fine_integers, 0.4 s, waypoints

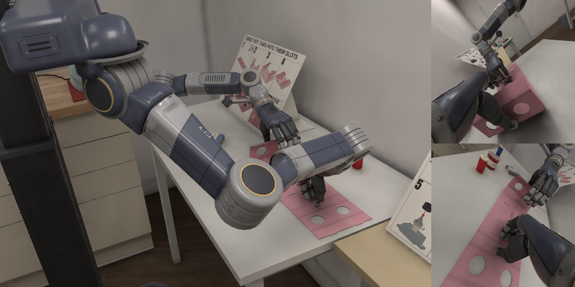R 492 -216 776, 0 0 -100, 1 100 0, 21, tips 16 29 123, 21 63 124, 4 68 124, -12 71 122, -28 72 109. L 495 -40 828, 0 -37 -93, 1 93 -37, 93, tips 15 10 123, 21 -98 125, 4 -98 125, -12 -99 121, -28 -98 105. Base. Camera -2 -917 1391, 30 84 -46, 92 -38 -10
49151,-21562,77556,120,31381,31,2129,1578,2923,12314,2083,6310,12382,423,6795,12407,-1245,7065,12176,-2752,7220,10938,49536,-3960,82762,-114,-30847,5894,9329,1504,1018,12288,2095,-9815,12513,400,-9807,12522,-1247,-9891,12128,-2815,-9848,10537,0,0,0

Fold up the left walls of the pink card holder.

49037,-21648,76470,89,31413,12,3015,1550,2437,12442,2099,6892,12464,415,7006,12506,-1247,7059,12179,-2744,7205,10938,49607,-8151,82768,-125,-30803,5986,7244,1502,117,12509,2092,-9718,12511,395,-9774,12522,-1249,-9782,12129,-2816,-9853,10534,0,-5,-2
